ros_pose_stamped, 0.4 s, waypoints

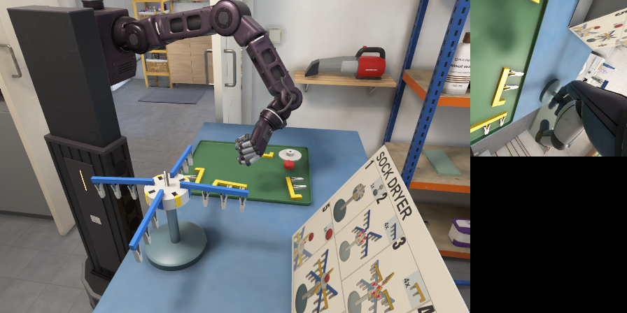R -94 -546 126, -28 85 -44, -79 -46 -40, 12, tips 14 22 90, 14 57 92, 6 36 63, -8 34 55, -18 33 50. Base. Camera -759 -845 556, 78 35 -52, 41 -91 -1
pose: {position: {x: -0.0942, y: -0.5455, z: 0.1255}, orientation: {x: -0.782, y: 0.331, z: 0.346, w: 0.400}}
gripper: {position: 0.0119}
thumb: {thumb_x: 0.0145, thumb_y: 0.0222, thumb_z: 0.0904}
index: {index_x: 0.0142, index_y: 0.0569, index_z: 0.0919}
middle: {middle_x: 0.0056, middle_y: 0.0365, middle_z: 0.0626}
ring: {ring_x: -0.0083, ring_y: 0.0340, ring_z: 0.0551}
little: {little_x: -0.0180, little_y: 0.0329, little_z: 0.0498}
base: {forward: 0.0000, left: 0.0000, turn_left: 0.000}

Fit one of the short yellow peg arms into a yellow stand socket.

pose: {position: {x: -0.0734, y: -0.5407, z: 0.0581}, orientation: {x: -0.709, y: 0.589, z: 0.295, w: 0.250}}
thumb: {thumb_x: 0.0146, thumb_y: 0.0215, thumb_z: 0.0904}
index: {index_x: 0.0140, index_y: 0.0573, index_z: 0.0916}
middle: {middle_x: 0.0056, middle_y: 0.0365, middle_z: 0.0627}
ring: {ring_x: -0.0084, ring_y: 0.0339, ring_z: 0.0551}
little: {little_x: -0.0174, little_y: 0.0330, little_z: 0.0493}
base: {forward: 0.0000, left: -0.0001, turn_left: 0.000}
